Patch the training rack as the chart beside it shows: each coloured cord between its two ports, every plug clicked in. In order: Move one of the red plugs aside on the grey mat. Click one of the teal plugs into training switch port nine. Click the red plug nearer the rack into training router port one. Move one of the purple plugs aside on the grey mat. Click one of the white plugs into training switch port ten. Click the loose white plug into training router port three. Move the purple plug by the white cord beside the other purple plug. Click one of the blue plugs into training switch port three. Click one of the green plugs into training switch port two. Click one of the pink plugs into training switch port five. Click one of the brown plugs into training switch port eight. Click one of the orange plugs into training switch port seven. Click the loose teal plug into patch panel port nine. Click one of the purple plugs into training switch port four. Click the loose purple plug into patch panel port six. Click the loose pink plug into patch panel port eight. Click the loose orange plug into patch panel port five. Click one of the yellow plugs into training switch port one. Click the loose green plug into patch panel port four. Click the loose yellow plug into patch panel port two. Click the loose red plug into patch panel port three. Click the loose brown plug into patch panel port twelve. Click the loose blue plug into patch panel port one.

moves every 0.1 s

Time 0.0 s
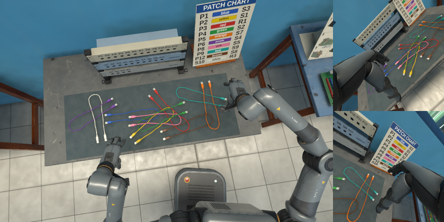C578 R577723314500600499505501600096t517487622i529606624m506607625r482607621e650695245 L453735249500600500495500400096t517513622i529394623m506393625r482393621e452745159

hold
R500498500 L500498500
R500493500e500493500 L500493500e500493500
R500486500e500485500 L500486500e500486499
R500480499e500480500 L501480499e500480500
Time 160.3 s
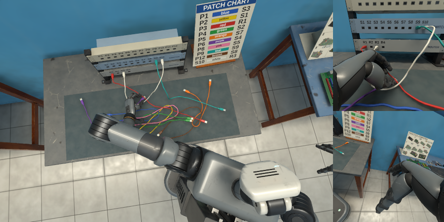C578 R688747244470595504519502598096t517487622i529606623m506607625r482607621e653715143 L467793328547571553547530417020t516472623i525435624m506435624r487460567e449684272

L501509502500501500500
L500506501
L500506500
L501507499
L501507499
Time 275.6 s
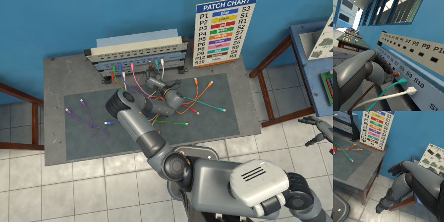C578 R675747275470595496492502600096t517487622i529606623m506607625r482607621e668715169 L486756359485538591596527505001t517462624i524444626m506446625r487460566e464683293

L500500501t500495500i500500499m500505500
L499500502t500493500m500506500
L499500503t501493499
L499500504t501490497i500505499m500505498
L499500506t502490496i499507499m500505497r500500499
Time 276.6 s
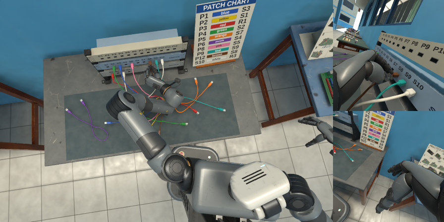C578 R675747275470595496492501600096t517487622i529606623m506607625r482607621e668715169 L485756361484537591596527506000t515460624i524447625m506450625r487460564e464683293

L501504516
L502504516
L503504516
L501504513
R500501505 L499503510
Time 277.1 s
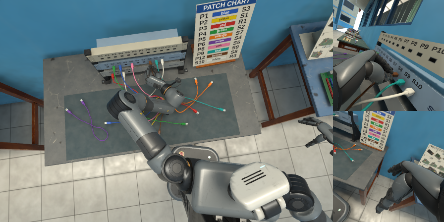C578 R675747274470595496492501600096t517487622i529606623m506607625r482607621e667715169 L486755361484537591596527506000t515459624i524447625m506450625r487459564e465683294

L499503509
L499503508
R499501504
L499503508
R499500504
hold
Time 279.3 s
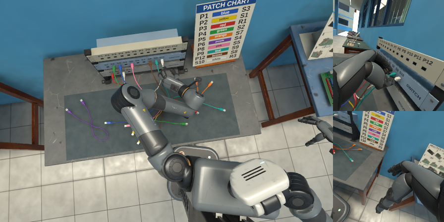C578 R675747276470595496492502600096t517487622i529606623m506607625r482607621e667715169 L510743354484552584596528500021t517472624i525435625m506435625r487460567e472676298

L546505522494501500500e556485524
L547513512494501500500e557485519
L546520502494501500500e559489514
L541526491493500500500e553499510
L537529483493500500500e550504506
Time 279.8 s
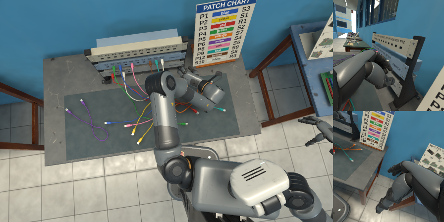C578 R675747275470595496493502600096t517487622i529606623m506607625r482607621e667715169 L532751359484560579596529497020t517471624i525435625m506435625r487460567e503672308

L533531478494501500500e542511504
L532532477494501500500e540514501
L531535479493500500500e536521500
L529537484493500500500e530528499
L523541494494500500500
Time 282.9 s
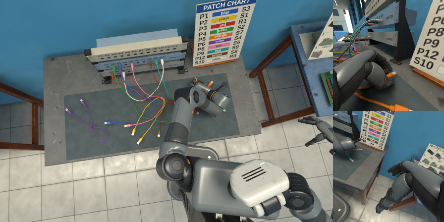C578 R675747275470595496492502600096t517487622i529606623m506607625r482607621e667715169 L553800358487575565595528487018t518470623i525436625m506436625r487460567e526707307

L500503500i499506500m500505500
Lt499497500i499506500m500505500
Lt499497501i499506500m500505500
Lt499497500i499506499m500506499
Lt499499499i500502499m500502499
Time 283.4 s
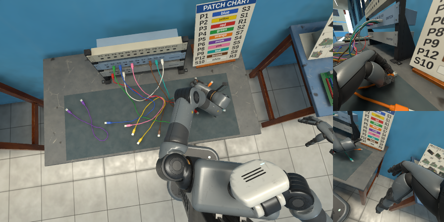C578 R675747275470595496492502600096t517487622i529606623m506607625r482607621e667715169 L553800358487574566595528487008t518467624i524444625m506441625r487460567e527707306

Lt500493497i500504498m500504497r500500499
Lt500486495i499506497m500507496r500500497
L500503500t501483494i499509497m500509496
Lr500500497
Lt501486495r500500497
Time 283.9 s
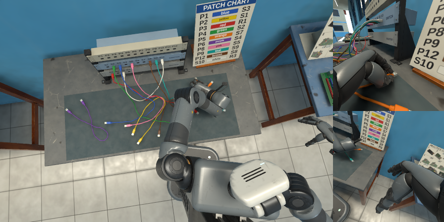C578 R675747275470595496492502600096t517487622i529606623m506607625r482607621e667715169 L553800358487574566595528488005t518464623i524444625m506441625r487460563e527707306

Lr500500497
L500497499r500500497
L500488499
L501474493t501489497i499507497m500508497r500499497
L501463482t500492498i500501500
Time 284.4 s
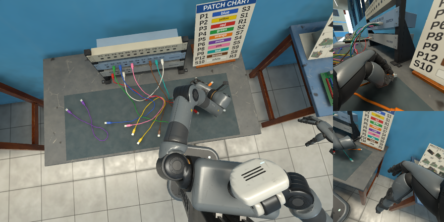C578 R675747276470595496492502600096t517487622i529606623m506607625r482607621e667715169 L553796358487575565595528487002t518463622i524449623m506441625r487460560e525702308

L501461471t500491497
L501463463t501489496i500501499m500509495r500499499e498468504
L500463464501499501500t501487496i500502499m500510495e510456499
L496458473r500499499e510449496
L491453486t500486495i500504499m500511495r500499499e503444493
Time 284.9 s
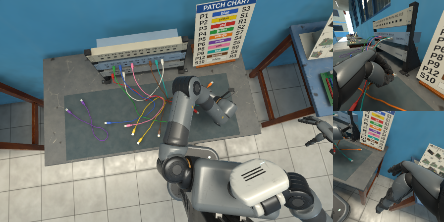C578 R675747276470595496492502600096t517487622i529606623m506607625r482607621e668714169 L553776342487574566595528487002t519463623i524448623m506441625r487458557e525680309

L486451500e491450492
L482452512500498501500e481457492
L477456518e474462491
L469462517t500489496i500502499m500510495
L460471510501499501500t499492497i500501499
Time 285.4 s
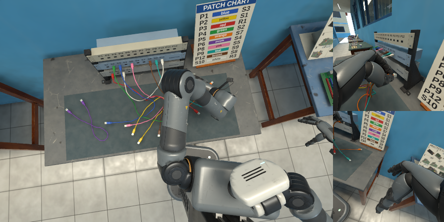C578 R675747276470595496492502600096t517487622i529606623m506607625r482607621e667714169 L541749346485574566595529489002t518463623i524449624m506441625r486457556e513657304

L453481501
L449491493501499500500t499491497i500501500m500509496
L448497490501499500500e458493488
L447499490501499501500
L446501494e458498484
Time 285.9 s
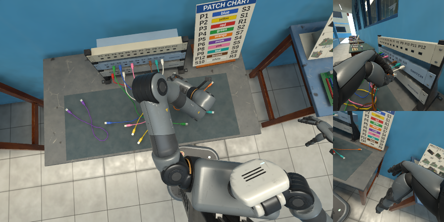C578 R675747275470595496492502600096t517487622i529606623m506607625r482607621e667715169 L514744343484573566595530491002t518464623i524449624m506442625r486457556e491649297

L447503499500499501500t499489497e443513481
L446506503500498501500t499490497e431530476
L445509507e436534471
L450511515501499501500t499488496i500502499m500510495e455527474
L458513523t500486495i500503499m500511495e471524482
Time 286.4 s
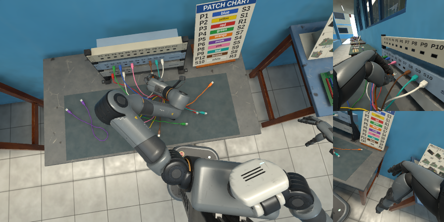C578 R674747275470595496492502600096t517487622i529606623m506607625r482607621e667715169 L486747346482573566595530493002t518464623i524448624m506442625r486457556e461661284

L471514528e483523492
L484512529501500500500t500485495e494519502
L494509523e502512507
L499505514
L500502506
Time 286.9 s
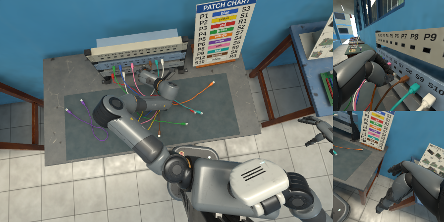C578 R675747276470595496493502600096t517487622i529606623m506607625r482607621e667715169 L477753359482572567595531493002t519463623i524448624m506442625r486457556e457669284

L501500502500500500500t498491497i500501500m500509496
hold
Lm500509495
L500500500
hold
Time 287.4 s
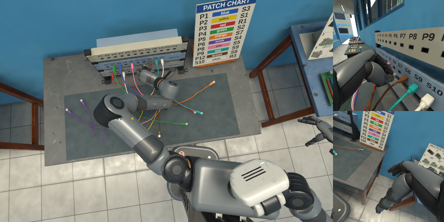C578 R675747275470595496492502600096t517487622i529606623m506607625r482607621e667715169 L478754359481572567595531493002t518464623i524449624m506442625r486457556e458669284

hold
L500500500500501501500
L500500502502503504500
L500500503504505507500
L500499504505506509500
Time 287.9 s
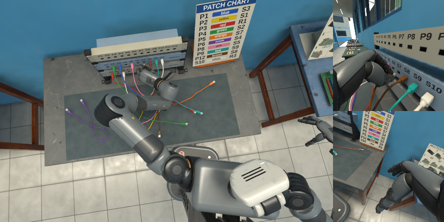C578 R675747275470595496492502600096t517487622i529606623m506607625r482607621e667715169 L478753360480569569593536490002t518464623i524449624m506442624r486457556e458670285

L500499504506506509500
L500500503504505506500
L499500502502503504500e498506500
hold
hold
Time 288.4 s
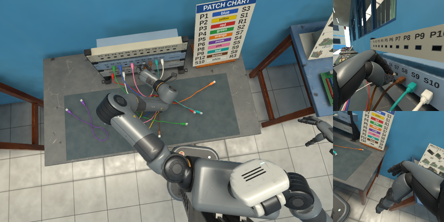C578 R675747275470595496492502600096t517487622i529606623m506607625r482607621e667715169 L477753361479563575588546486002t518464623i524449624m506442624r486457556e459673287

hold
hold
hold
hold
hold
hold
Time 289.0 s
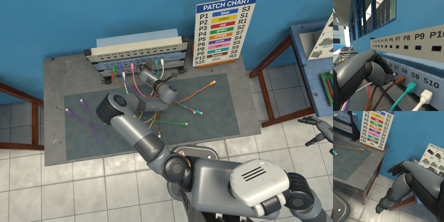C578 R675747275470595496492502600096t517487622i529606623m506607625r482607621e667715169 L477753362479563575588546486002t518464623i524449624m506442624r486457556e459673287

L499500499502504497500e492504492
L499500499503507495500e484506484
L498501500502505497500t498489496i500500499m500508497
L498500502501502499500t498487495i500501499m500509496
L500500504t498489496i500500499
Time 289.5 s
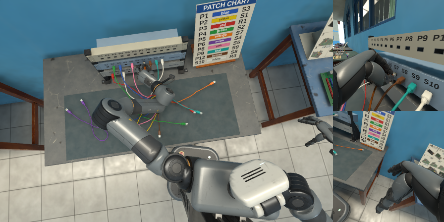C578 R674747275470595496492502600096t517487622i529606623m506607625r482607621e667714169 L477753362487561578589543482002t518464623i524448624m506442625r486457556e455674283

L500500504t498490496m500509496
L500500505
L499500506
L500501506t498492498i500502500m500507498
L500501506t498490497i500503499m500507497
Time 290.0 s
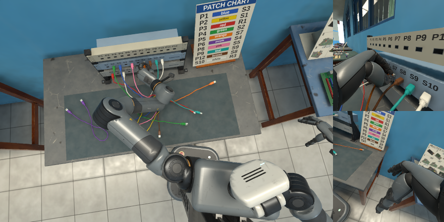C578 R674747275470595496492502600096t517487622i529606623m506607625r482607621e667714169 L477753364487561578589542482003t517464623i524449623m506442624r486457556e456675283

L500501506t499488496i500503499m500508497
L501501505t499486495i500503499m500509496
Lt500484494i500504499m500510496
R500500501
hold
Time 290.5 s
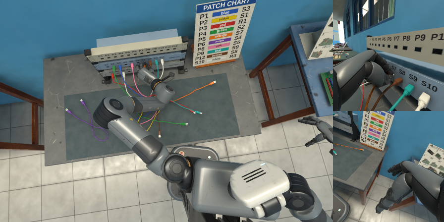C578 R674747275470595496492502600096t517487622i529606623m506607625r482607621e667714169 L477753364487561578589543482001t517464623i524450623m506442624r486457556e456675284

L501502504500501500500
hold
hold
Lt500486495m500509496
Lt500493498i500502499m500504498
Lt500501500i500499500m500501500
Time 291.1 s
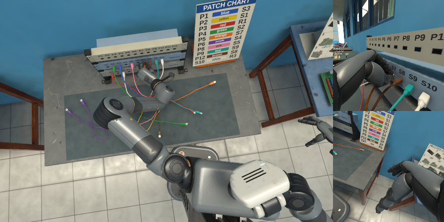C578 R675747275470595496492502600096t517487622i529606623m506607625r482607621e667714169 L477753365487561578589543482002t518464623i524450623m506442624r486457556e456675284

L500501503m500499500
Lt500501500i500498500m500498500
L500501502500500500500t500502500i500497500m500498500
Lt500503500i500496500m500497500
Lt500508500i501489501m500494500r500501504
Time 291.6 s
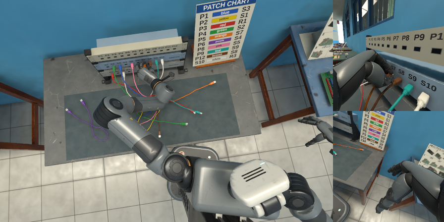C578 R675747275470595496493502600096t517487622i529606623m506607625r482607621e667714169 L477753365487561578589543481007t517466623i524447623m506439625r486457556e456675284

Lt500509500i501489501r500503506
Lt500510501m500498500r500502508
L501501501t500510501i501494501
Lt500509501i500495501r500500504
L502500501t500509501i500494501
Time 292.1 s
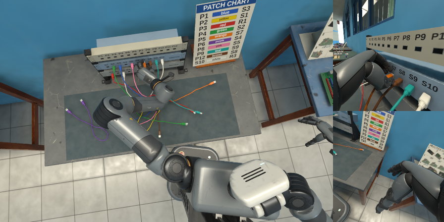C578 R675747275470595496492502600096t517487622i529606623m506607625r482607621e667714169 L477753365487561578589543482019t516472622i525438624m506435624r487460565e456675284

L502500500t501508502
L502500499i500494502
L502502496505498497500
L502505491513494492500
L503507487517493488500i500500499
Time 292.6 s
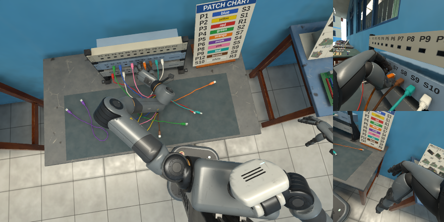C578 R674747275470595496492502600096t517487622i529606623m506607625r482607621e667714169 L477754363486555583591539489025t517475624i525432626m506435624r487460566e456677285

L503508486518492488500i500503499e501523505
R500500500 L502507489514494491500t500504501e499522502
L502505493508496495500t499501501
L501502497504498497500t499499500
Lt498498500
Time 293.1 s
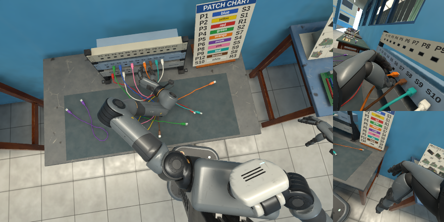C578 R674747275470595496493502600096t517487622i529606623m506607625r482607621e667715169 L478756359485538591596526505025t518476625i525435625m506435624r487460566e456685286

Lt498498500
Lt499498500
L500500500
Lt499499499
hold
Lt499499499
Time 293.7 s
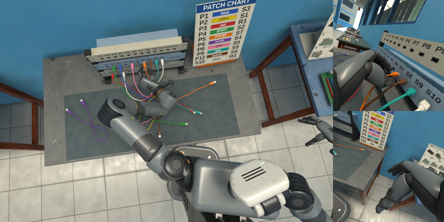C578 R675747275470595496492502600096t517487622i529606623m506607625r482607621e667715169 L478756359485538591596526505021t517472624i525435625m506435624r487460566e456685286

hold
hold
L502499499500501501500t500497500i500504500m500504500
L503499498499501501500t500496500i500505500m500505500
L502499498i500505500m500505500
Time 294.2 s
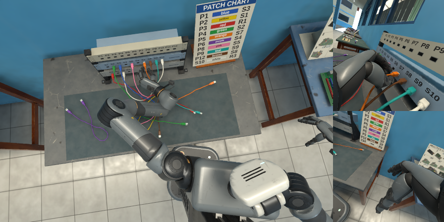C578 R675747275470595496492502600096t517487622i529606623m506607625r482607621e667715169 L478756358485539591596527504013t517467623i525439625m506439625r487460566e456684286

Lt500497500i500505500m500505500
Lt500497500i500505500m500505500
Lt500497500i499505500m500505500
L500500501t500497500i499506500m500505500
Lt500497500i499506500m500505500
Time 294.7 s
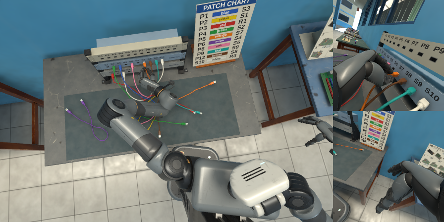C578 R675747275470595496492502600096t517487622i529606623m506607625r482607621e667715169 L478756358485539591596527504002t517464623i524445625m506445625r487460566e456684286

L500500501t500496501i500501500m500505500
L500500502t500496500m500505500
L499501504t501494500m500504500
L498501505t501493499i500500499
L497501508t501492498i500505499m500505498
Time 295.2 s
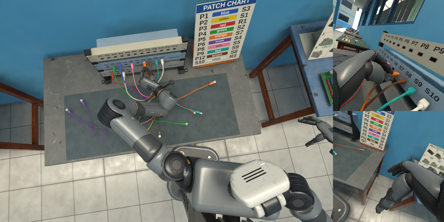C578 R675747275470595496492502600096t517487622i529606623m506607625r482607621e667715169 L478756358485539591596527504000t516461625i524446625m506450626r487460566e456684286

L497501511t501490497i499506498m500506497r500500499
L497502514r500500498
L497503517i500504499
L498504518
R499501504 L499504519
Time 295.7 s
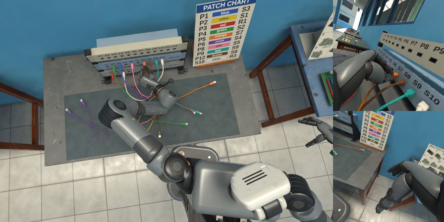C578 R675747274470595496492501600096t517487622i529606623m506607625r482607621e668715169 L477755360485539591596527505000t515462624i524450624m506452625r487460564e456685286

L502504516
L503504516
R500501505 L501504513
L499503510
L499503509
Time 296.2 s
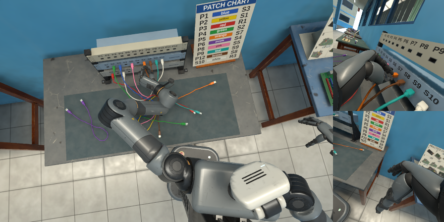C578 R675747274470595496492502600096t517487622i529606623m506607625r482607621e667715169 L478755360485539591596527505000t515461624i524450624m506451625r487460564e456685286

L500503509
L500503509
R499501504 L499503509
R499501505
L499503509
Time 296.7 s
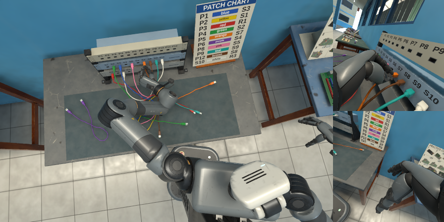C578 R675747275470595496493502600096t517487622i529606623m506607625r482607621e667715169 L478755360485539591596527504000t515461624i524450625m506451625r487460564e456685286

Lr500499499
L499503508t502495498i500499500m500500499r500499500
L500502508t502504499i501491501m500490500r500500502
L500502507t502510499i501491499m500488499r500501503
L500501505t501511500i501487501m500484501
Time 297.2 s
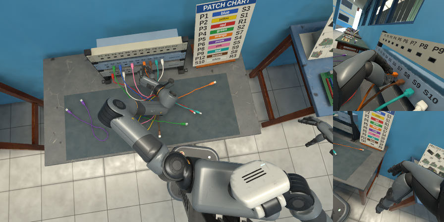C578 R675747275470595496493502600096t517487622i529606623m506607625r482607621e667715169 L478755361485539591596527504006t517467623i524445623m506442624r487460566e456684286

L500498497t500507500i501486500m500486500r500500501
R500500501 L501494488500501500500i501485501m500494500
L502489475498508501500t500502500i501493500m500499500
L502484466497516501500i500501501m500502501e472486458
L501481463496521501500e466485439
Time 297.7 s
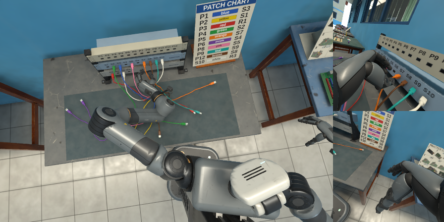C578 R675747275470595496493502600096t517487622i529606623m506607625r482607621e667715169 L479750350499542591596527488022t517472623i525433625m506434625r487460567e449680276

L503481464496524501500t500500501m500501500e469485427
L512485468496526502500t500499500e479485431
L522488474496526503500t500499500i500501500
L529492479496527504500
L533496482496527504500
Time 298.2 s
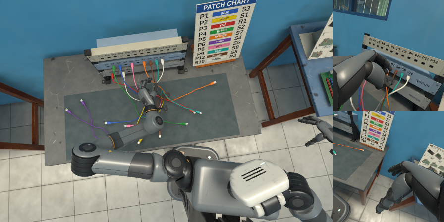C578 R675747275470595496492502600096t517487622i529606623m506607625r482607621e668715169 L491743334537549579578528445020t517471624i525435625m506435625r487460567e440673244

L534499485496526504500
L535502487496526504500
L535506488497527504500
L535509489497527504500
L534513490497526504500
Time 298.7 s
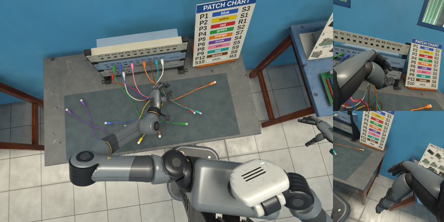C578 R675747275470595496492502600096t517487622i529606623m506607625r482607621e667715169 L511745326565556551542529414020t517471624i525435625m506435625r487460567e440670238

L534517491498526505500
L532521492498526505500
L531523492498526505500
L530525493499526505500
L529526493500526505500
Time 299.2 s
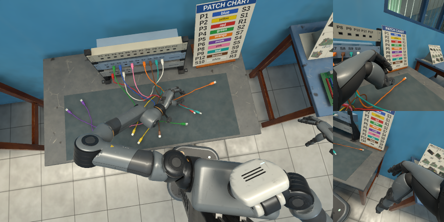C578 R675747275470595496492502600096t517487622i529606623m506607625r482607621e667715169 L528758320576563515494529405020t517471624i525435625m506435625r487460567e441674251

L528527493500526506500
L527528494500525506500
L527529494501525505500
L525531494502525505500e524509549
L522533495502525505500e531508551
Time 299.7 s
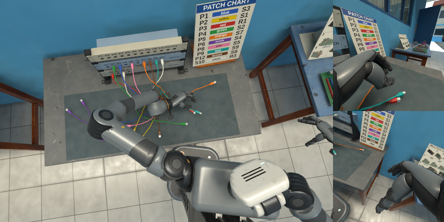C578 R674747275470595496492502600096t517487622i529606623m506607625r482607621e667715169 L541774316569570482449529419020t517471624i525435625m506435625r487460567e448680275

L518534496502524505500e533509546
L511532497502517504500e527514533
L505527499502508502500
L501518499501503501500
L499509499
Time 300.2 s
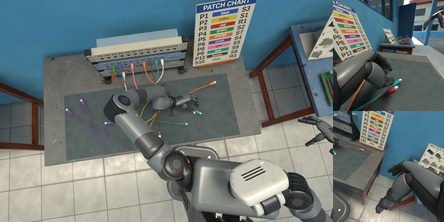C578 R675747275470595496492502600096t517487622i529606623m506607625r482607621e668715169 L545788314561573469432529433020t517471624i525435625m506435625r487460567e460687290

L499503500500500500500
hold
hold
hold
L505502498501498503500
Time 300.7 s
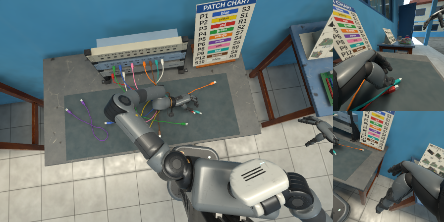C578 R675747275470595496492502600096t517487622i529606623m506607625r482607621e668715169 L545789314561574470432528433020t517471624i525435625m506435625r487460567e460688291

L510504495503497506500
L514506492504496508500
L516508491505495510500
L515512491505495510500
L512515492504495509500
